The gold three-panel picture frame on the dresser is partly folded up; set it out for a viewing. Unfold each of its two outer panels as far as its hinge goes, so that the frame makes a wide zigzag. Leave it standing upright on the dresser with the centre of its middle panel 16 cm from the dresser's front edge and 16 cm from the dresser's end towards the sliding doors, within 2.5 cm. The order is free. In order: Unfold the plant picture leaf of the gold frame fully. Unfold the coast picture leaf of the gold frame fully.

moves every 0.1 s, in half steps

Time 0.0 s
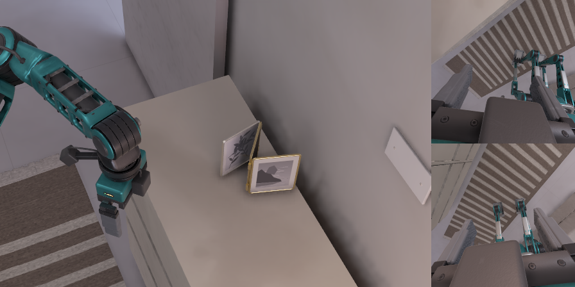C553 R464777322500600500465500407094e405733279 L465776422500600500465500406094e413731473

L500500500500500500460
L507504510499494498460
L519510528500488496460
L533516546498480492460
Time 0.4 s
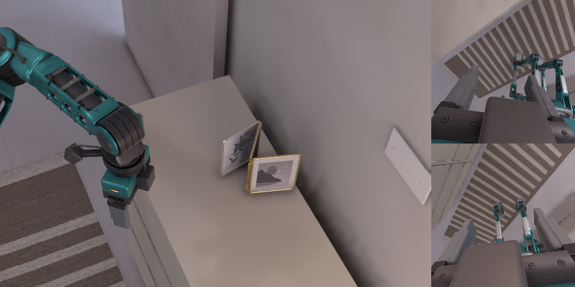C553 R464777322500600500465500407094e405733279 L468777426503600500471500404071e412733474

L545522560496472488460
L551526568497468486467
L551526572499466485500
L551526572501466484500
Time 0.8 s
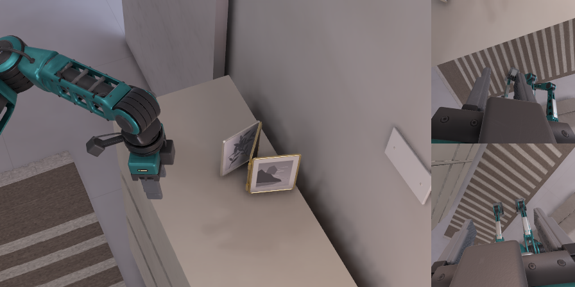C553 R464777322500600500465500407094e405733279 L479783441513599499495500400035e411743479

L551526572502468486500
L551526572502468486500
L552524574503466485500
L552524574503466485500
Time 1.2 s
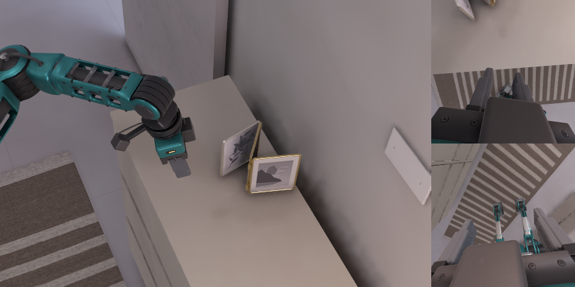C553 R464777322500600500465500407094e405733279 L489788456522597504517500401033e411751482

L552524574504466487500
L550524575506466486500
L550524575508468485500
L550522573506468486500
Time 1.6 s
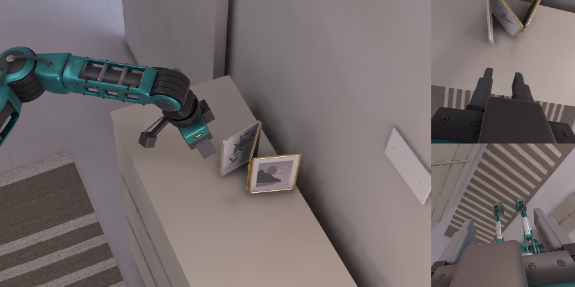C553 R464777322500600500465500407094e405733279 L501794472530594514541500409033e413752481

L549520572507468487500
L542518559508474489500
L531514542507482492500
L519506524503488494500
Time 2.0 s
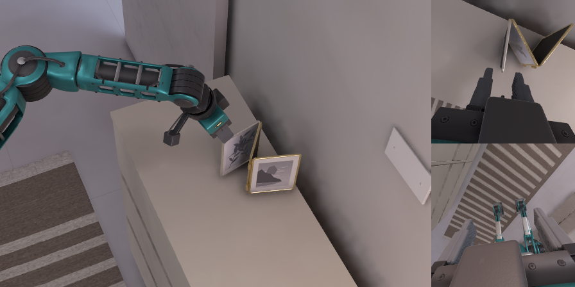C553 R464777322500600500465500407094e405733279 L510798486533591525559501420033e418747477

L509500509
hold
hold
L500504500
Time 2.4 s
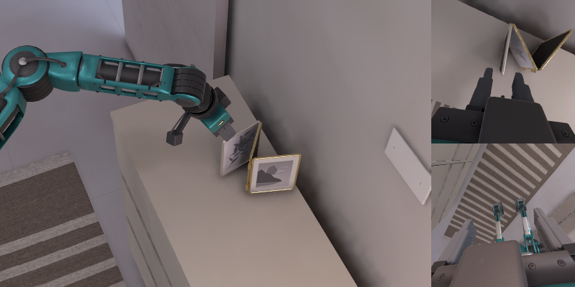C553 R464777322500600500465500407094e405733279 L510798487534591526560500420033e418747477

L507518505
L519536510
L526550516
L525558518500502500500
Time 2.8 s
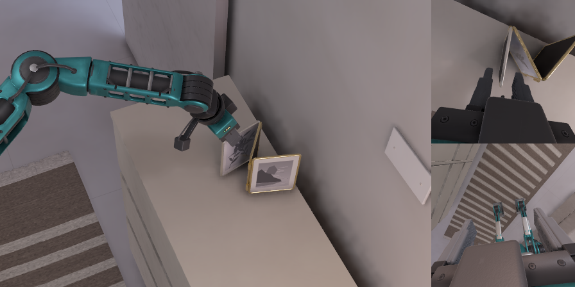C553 R464777322500600500465500406094e405733279 L514805489534591526560500420033e422747475

L523558518
L521552514
L517542511
L514532509
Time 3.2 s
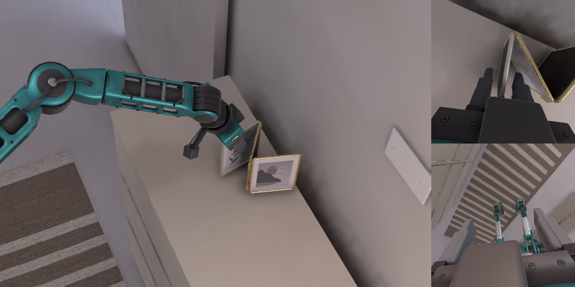C553 R464777322500600500465500406094e405733279 L518817492534591525560500420033e429749471

L507518505
hold
hold
L498500501500500500467
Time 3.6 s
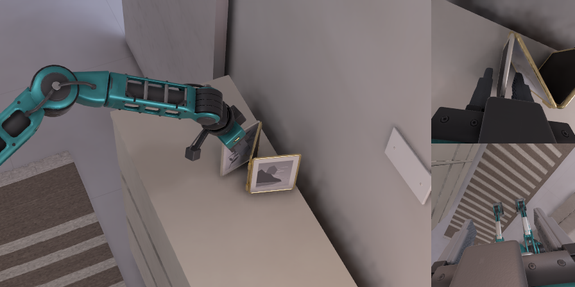C553 R464777322500600500465500407094e405733279 L519819493534591525560500420033e430750470

hold
hold
hold
hold
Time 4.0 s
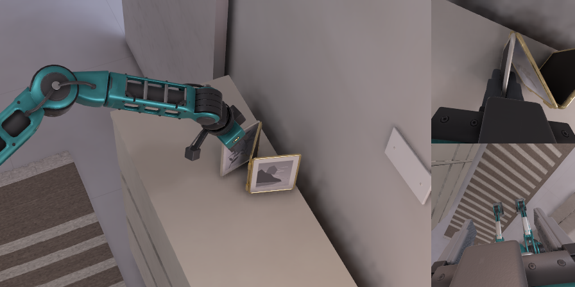C553 R464777322500600500465500407094e405733279 L519819493534591525560500420011e430750470

hold
L500498500
L498484501
L493468504
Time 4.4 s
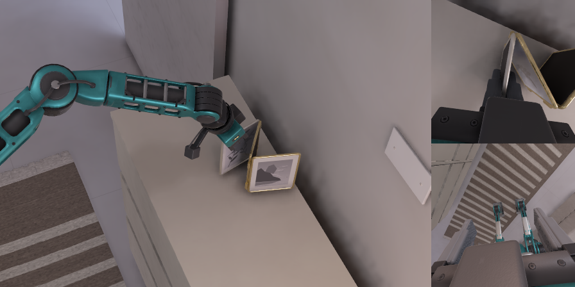C553 R464777322500600500465500407094e405733279 L519817493533591525560501420011e430750470

L483468511499496498500
L466480522499494498500
L445492538500492500500
L432498547500490500500e427590558
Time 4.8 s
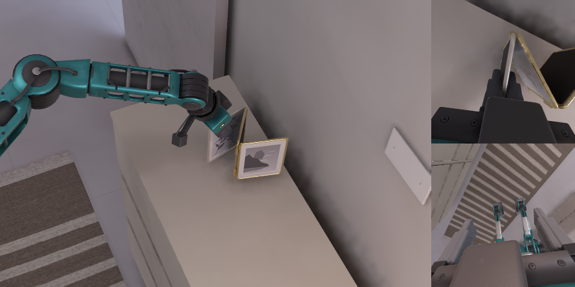C553 R464777322500600500465500406094e405733279 L509814499532591527563501423011e421752477

L431502545499490498500e430646548
L432502547499488498500e447656519
L431500545500488500500
L429500546500488500500
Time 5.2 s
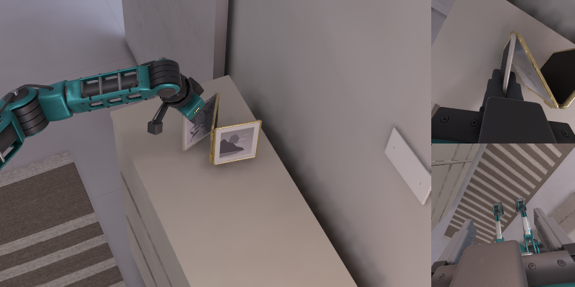C553 R464777322500600500464500407094e405733279 L497814508530591529569500428011e409781482

L437500544502490499500
L450500535502492499500
L468498521500494500500
L485496510
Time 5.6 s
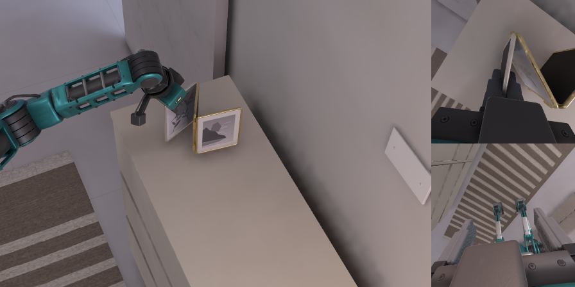C553 R464777322500600500465500407094e405733279 L485815515528591531574500432011e403790482

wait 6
L502498499
hold
hold
hold
